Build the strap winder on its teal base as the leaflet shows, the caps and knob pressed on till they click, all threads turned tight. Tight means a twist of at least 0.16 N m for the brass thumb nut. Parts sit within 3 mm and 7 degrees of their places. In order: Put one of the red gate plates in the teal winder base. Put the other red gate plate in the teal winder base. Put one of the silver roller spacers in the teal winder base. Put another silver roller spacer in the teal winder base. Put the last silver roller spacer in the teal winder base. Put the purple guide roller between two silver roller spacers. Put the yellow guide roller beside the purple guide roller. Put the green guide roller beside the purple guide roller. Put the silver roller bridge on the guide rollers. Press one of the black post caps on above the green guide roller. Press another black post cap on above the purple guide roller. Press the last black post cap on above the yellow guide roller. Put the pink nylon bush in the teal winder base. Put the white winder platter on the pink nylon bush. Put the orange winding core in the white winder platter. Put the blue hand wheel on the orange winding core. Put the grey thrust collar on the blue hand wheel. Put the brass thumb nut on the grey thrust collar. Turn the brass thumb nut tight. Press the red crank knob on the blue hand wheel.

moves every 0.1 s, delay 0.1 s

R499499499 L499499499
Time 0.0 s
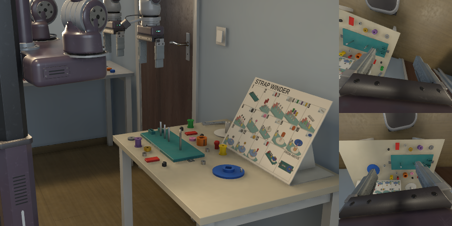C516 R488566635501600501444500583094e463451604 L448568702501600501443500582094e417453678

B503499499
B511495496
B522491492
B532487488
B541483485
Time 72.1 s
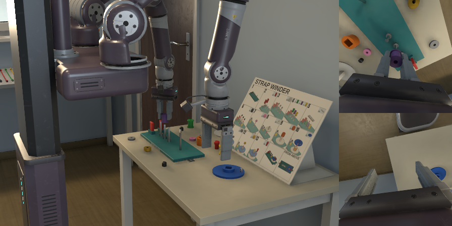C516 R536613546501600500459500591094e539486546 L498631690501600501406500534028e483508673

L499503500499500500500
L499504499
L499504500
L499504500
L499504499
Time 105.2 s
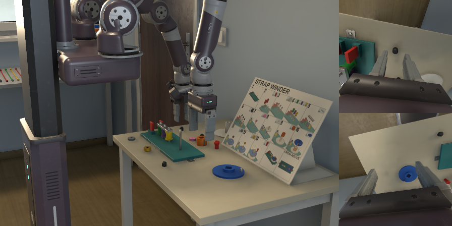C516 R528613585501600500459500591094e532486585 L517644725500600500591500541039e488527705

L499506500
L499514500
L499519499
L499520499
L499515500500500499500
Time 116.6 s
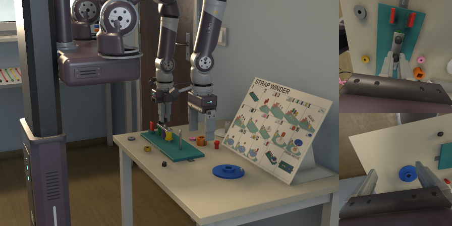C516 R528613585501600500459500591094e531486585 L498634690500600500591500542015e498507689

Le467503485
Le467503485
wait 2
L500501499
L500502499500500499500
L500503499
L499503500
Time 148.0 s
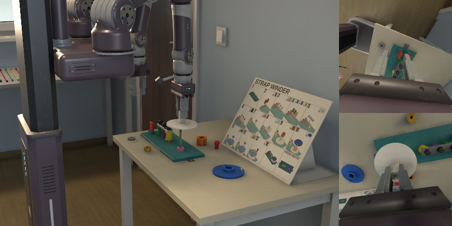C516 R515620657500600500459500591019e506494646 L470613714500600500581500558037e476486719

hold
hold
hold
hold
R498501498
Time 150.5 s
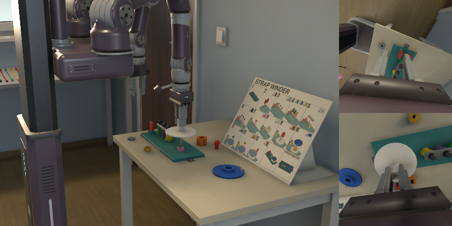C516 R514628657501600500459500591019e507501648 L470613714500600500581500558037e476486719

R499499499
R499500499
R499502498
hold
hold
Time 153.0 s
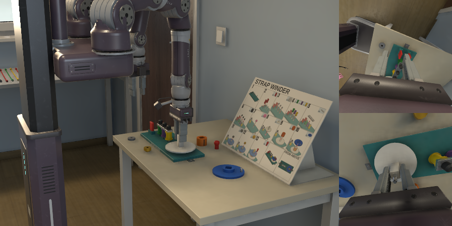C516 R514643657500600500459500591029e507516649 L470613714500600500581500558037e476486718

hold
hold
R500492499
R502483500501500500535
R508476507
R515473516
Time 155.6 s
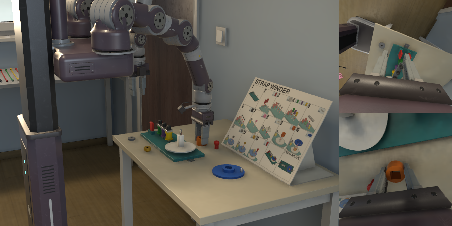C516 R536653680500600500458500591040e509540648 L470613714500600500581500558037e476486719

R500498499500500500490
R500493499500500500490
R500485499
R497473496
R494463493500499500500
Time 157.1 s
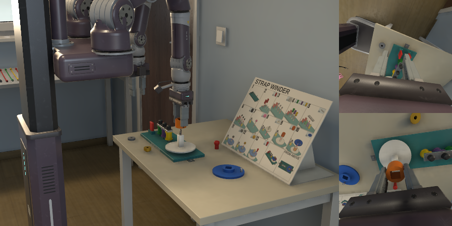C516 R514628657501600501453500589040e506501647 L470613714500600500581500558037e476486719

hold
R499499499
hold
hold
R499501499499500501500
R499503499499499501500
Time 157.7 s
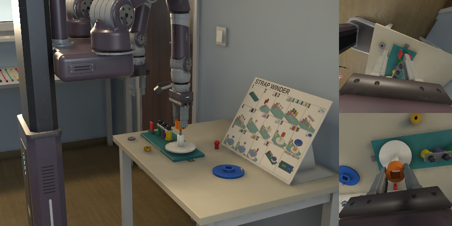C516 R514628657501600501453500589040e506502647 L470613714500600500581500558037e476486718

R499504499
R499504499500500500500
R499504498
R500504498
R500504499
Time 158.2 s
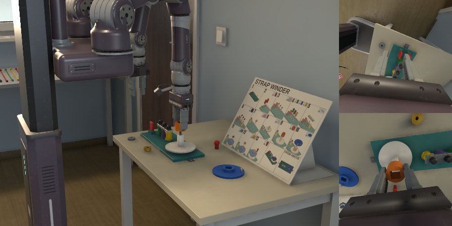C516 R514631657500600499453500588040e507504648 L470613714500600500581500558037e476486718

R500504499
R500504499
R499504499
R499504499
R500504499
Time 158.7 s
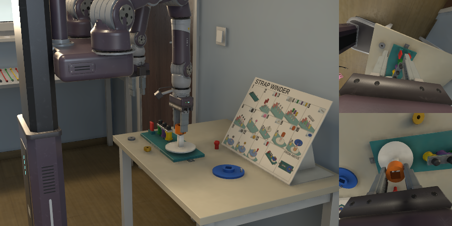C516 R514634657500600499453500588040e507507649 L470613714500600500581500558037e476486719

R500504499
R500504499
R499504499
R499503499
hold
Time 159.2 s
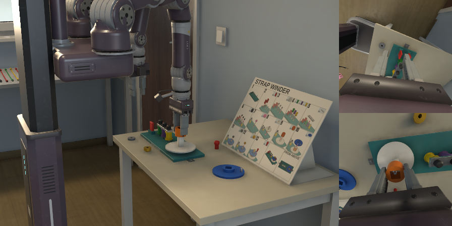C516 R514636657500600499453500588040e507510649 L470613714500600500581500558037e476486718

R500500499
hold
hold
R500504499
R499509499
R499514499
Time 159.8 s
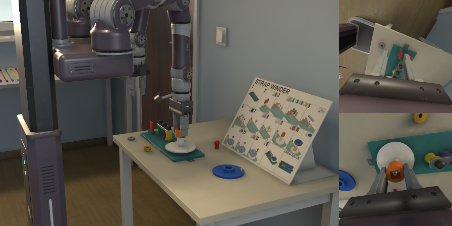C516 R514638657500600499453500588040e507511649 L470613714500600500581500558037e476486719

R500518499
R500516499
R500511499
R500506499
R499503499500500500511
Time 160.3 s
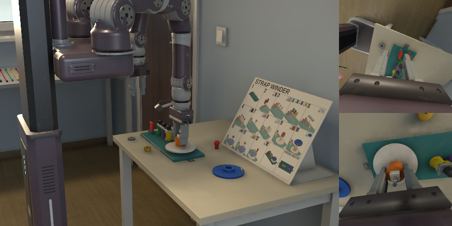C516 R514646657500600499453500588040e508519649 L470613714500600500581500558037e476486718

hold
hold
R500499499
R500498499
R500492499
R500483499500499500500
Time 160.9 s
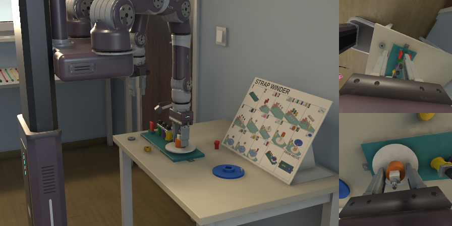C516 R514646657500600499453500588051e508519649 L470613714500600500581500558037e476486719

R500469498500493500500
R503459495500486500513e503460498 Le499500500
R512460485500478500500e512461489 Le499500500
R522469474500471500500
R527486467500467501500
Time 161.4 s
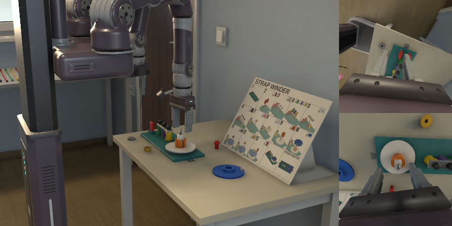C516 R518628653500600500432500573064e512501644 L470613714500600500581500558037e476486718

R529501465500467501500
R530510468500467500500
R529513470500467500500
R527514470500467500500
R527513471500469499500
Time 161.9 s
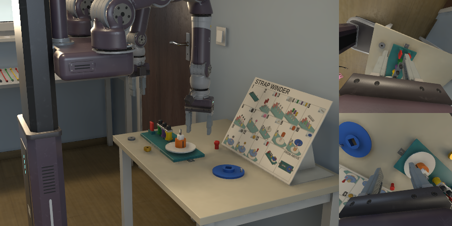C516 R532630637500600500403500525064e524503632 L470613714500600500581500558037e476486718

R523511475500475499500
R518509481500481500500
R516508484500484500500
R515508484499485500500
R519509481500484501500
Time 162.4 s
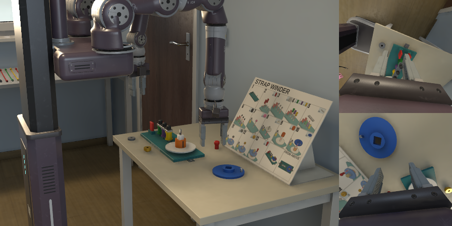C516 R543637623501600500403501477064e534511619 L470613714500600500581500558037e476486718

R525512475500480501500
R525513474500482502500e510517473 Le499501499
R520510480500488503500
R513504489501494504500
R507500497502497503500
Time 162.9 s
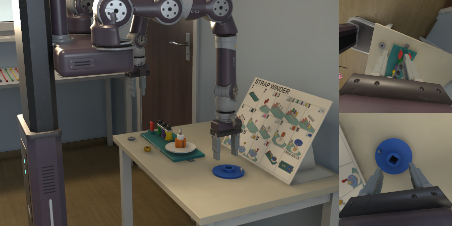C516 R554643611502600498413501451064e538517608 L470612713500600500581499558037e476486719

hold
R500499500500500500500
hold
hold
R498506498
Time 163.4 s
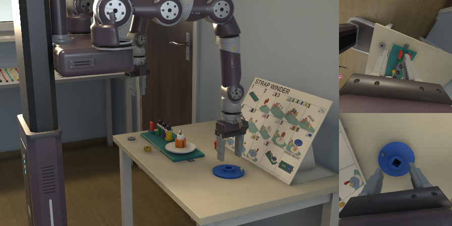C516 R555643611500600500414500450064e539517607 L470613713500600500581500558037e476486719

R498513496
R498519497
R499521499
R499516500
R499509499500501499460
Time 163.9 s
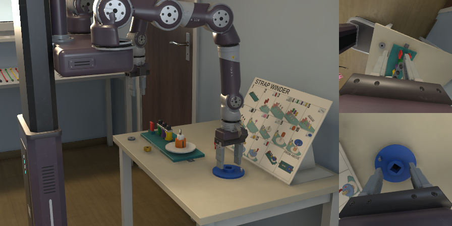C516 R554651610499600500414499450064e538525606 L470613713500600500581500558037e476486719

R499504499500501499460
R499501500500500500460
R499500500500500500490
R499499500500500500490
R499493500500500500490
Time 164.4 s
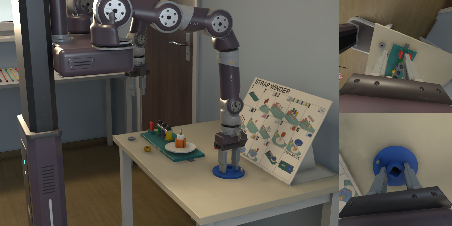C516 R554654610500600500413500450041e538528606 L470613713500600500581500558037e476486719

R498485501500501500500
R493475507500505500500
R486469514500509500500
R477467525500514500500
R470470534500518500500
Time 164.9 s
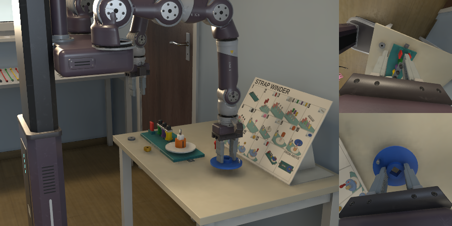C516 R552644613500600500410500457041e538518610 L470613713500600500581500558037e476486719

R470476533500518501500
R474482529500517501500
R476485527500516500500
R473483532501519500500
R467480539501522500500
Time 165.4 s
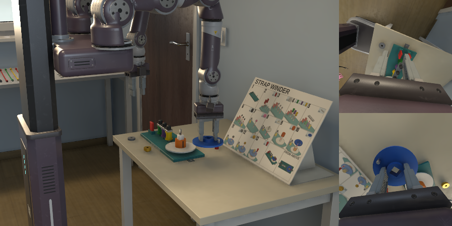C516 R537632630501600500401501488041e529505627 L470613714500600500581500558037e476486719

R464479542501523500500
R464482542501521501500
R469491538501517501500
R475502532501513501500
R485509521501508501500
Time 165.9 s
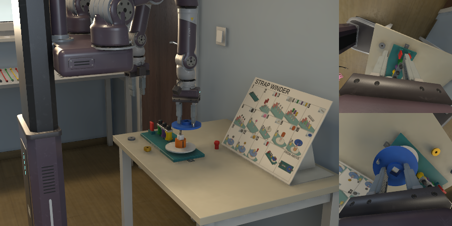C516 R518624651501600500404501527041e512497645 L470613714500600500581500558037e477486719

R495512510501504500500
R499508503500502500500
R500502500
hold
hold
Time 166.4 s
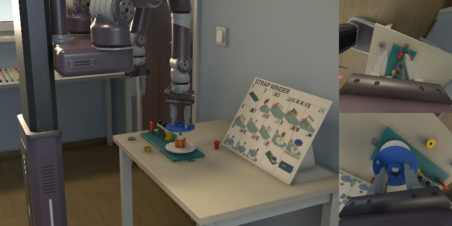C516 R514628657501600500406500535041e508501650 L470613714500600500581500558037e477486719

hold
R500500499
R500502498500501501500
R499504498
R499505498501500500500
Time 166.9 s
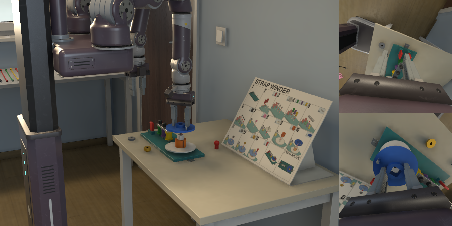C516 R514629657500600500407500536041e508502650 L470613714500600500581500558037e476486719

R499504499
R499504499
R499504498
R500504498
R500504499
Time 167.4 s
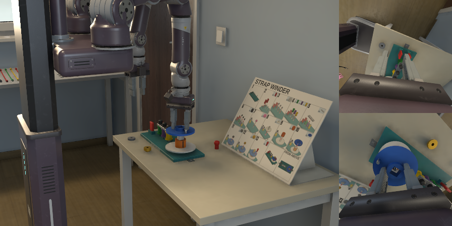C516 R514632657500600501406500535041e508505649 L470613714500600500581500558037e476486719

R499504499
R500504499
R499504499
R500504499
R499504499
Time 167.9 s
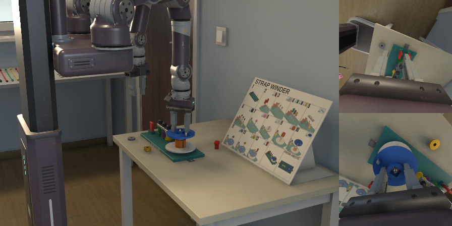C516 R514635657500600501407500536041e508508649 L470613714500600500581500558037e476486719

R499504499
R500504499
R500504499
R499504499
R499504499
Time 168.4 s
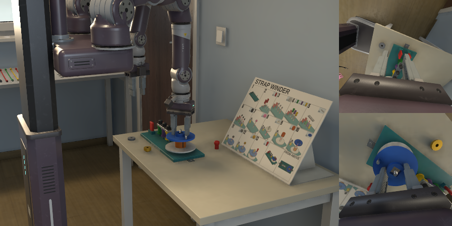C516 R514638657500600501407500536041e508511649 L470613714500600500581500558037e476486719

R500504499
hold
R499500499
hold
hold
R499500499500500500510
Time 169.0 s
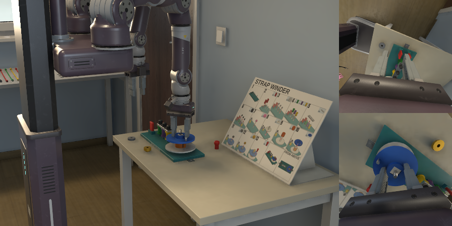C516 R514639657500600501407500536041e508513649 L470613714500600500581500558037e477486719

hold
hold
hold
R500496499 L499502497500500500517
R500488498 L498507494500499500500
R500479493 L497515490500496500500
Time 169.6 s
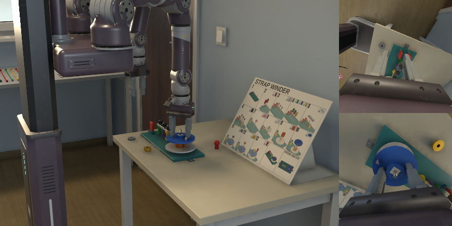C516 R514639657500600501407500535051e508512649 L470613713500600500581500558037e477487719

R501470483 L495525485500492500500
R504466469 L493534480501489500500
R507471452 L491541475501486500500
R508479441 L491543474500485500500
R507484436 L492538476500487499500
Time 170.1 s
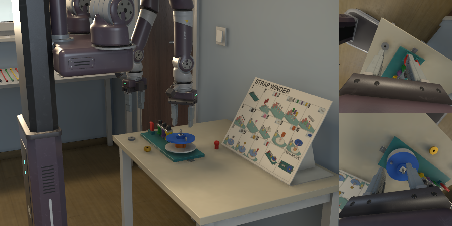C516 R517624645500600501406500535051e508498636 L467629705500600500570500571054e484506716

R507486435 L493530481500490499500
R507487436 L495520488500494500500
R507489439 L497511493
R506490445499500500500 L498504497
R504492456
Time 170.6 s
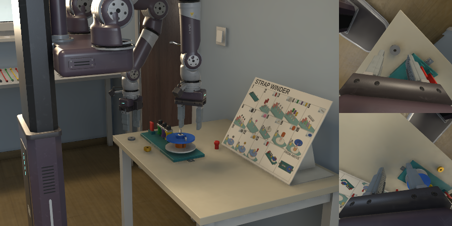C516 R522616611500600501406500535051e509490606 L464644696500600500558500581054e488523709

R502495469
R500497481
hold
hold
R498500499
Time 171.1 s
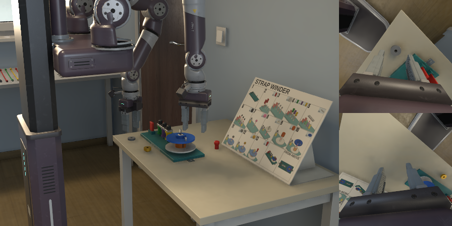C516 R524613596500600501406500535051e511487594 L464645696500600500558500581054e488524709

hold
hold
hold
R499500501 L499500500
hold
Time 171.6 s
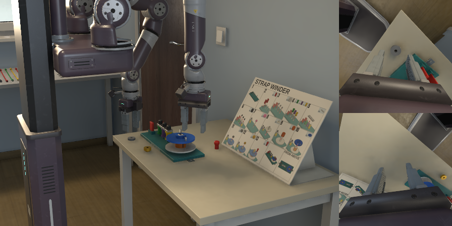C516 R523613596500600500406500535051e512487594 L464645696500600500558500581054e488524709

R499499500
hold
hold
L500506500
L500514500
L499519499
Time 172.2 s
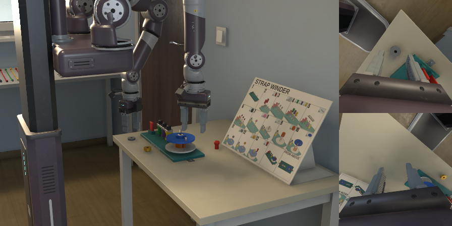C516 R523613596500600500406500535051e512487595 L464647696500600500558500581054e488525709

L499520500
L500516500
L500509500500499499460
L500504500500499499460
L499501500500500500464
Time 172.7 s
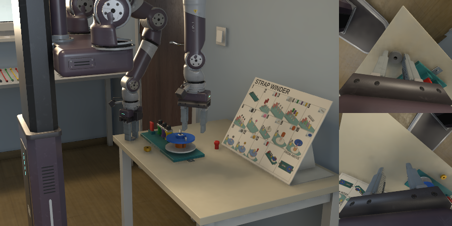C516 R523613596500600500406500535051e512487595 L464655696500600500558500582031e487533708

hold
L499499499
L499493499
L501485499
L508475494500498500500
L515469486500497500500
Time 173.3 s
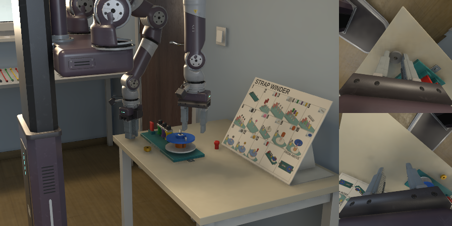C516 R523614596500600500406500535051e512487595 L464652696500600500558500582031e488531708

L527467478500496500500
L536469471500494500500
L541472467500493500500
L543475466499493500500
L544476466499493500500
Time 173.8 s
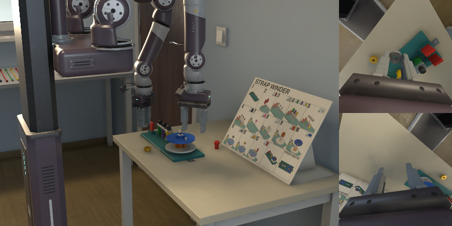C516 R523614596500600500406500535051e512487595 L480636683500600501550499587031e497511685

L544477466499493499500
L544478466499493499500
L544481466499493500500
L539491469500495500500
L532502475500497500500
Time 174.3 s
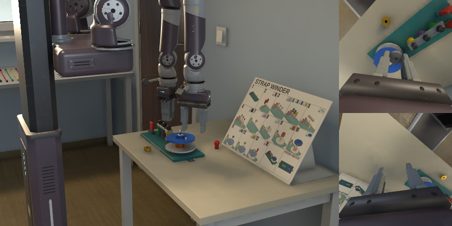C516 R523614596500600500406500535051e512487595 L507623662500600500537500593031e497497662

L519510485500498499500
L507512494500498499500
L500508500
hold
hold
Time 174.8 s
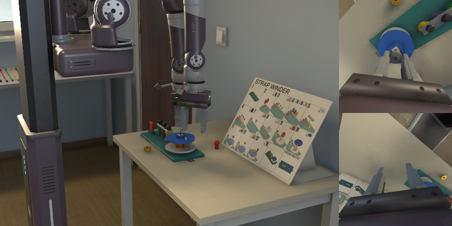C516 R523614596500600500406500535051e512487595 L514628657500600500534499594031e498503659

L499499500
hold
L499502500
L499504500
L499504500499500500500
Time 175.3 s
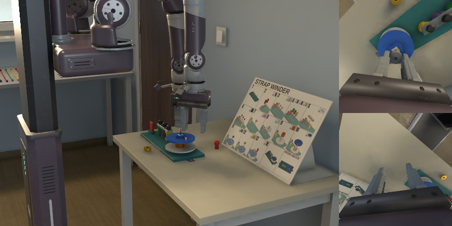C516 R523614596500600500406500535051e512487595 L514628657500600500534499594031e498503659

L499504500
L499504501
L499504501
L499504500
L499504500
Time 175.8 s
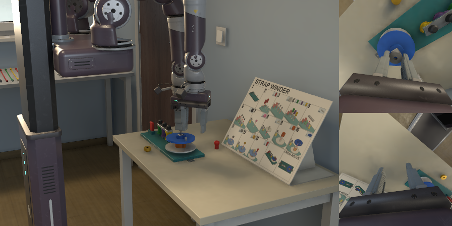C516 R523614596500600500406500535051e512487595 L514631657500600500534500594031e498506659

L499504501
L499504501
L499504500
L499504500
L499503500500500499500
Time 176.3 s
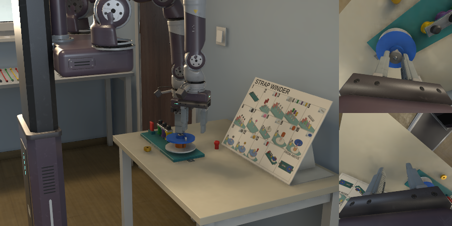C516 R523614596500600500406500535051e512487595 L514634657500600500534500594031e499508659

L499503500
L499504500
L499504501
L499502501
hold
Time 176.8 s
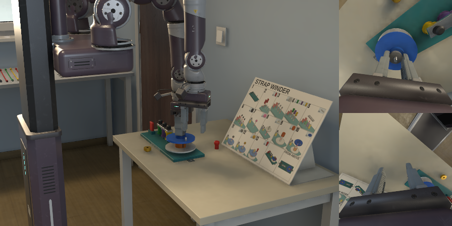C516 R523614596500600500406500535051e512487595 L514636657501600500534500594031e499511659

L499500500
hold
L499500500500500500510
hold
hold
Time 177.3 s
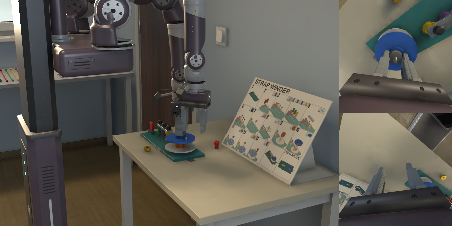C516 R523614596500600500406500535051e512487595 L514636657501600500534500594040e499511659

hold
R498499501 L499498501
R494501507 L499492501
R490504515 L497484502
R483507526 L491476510
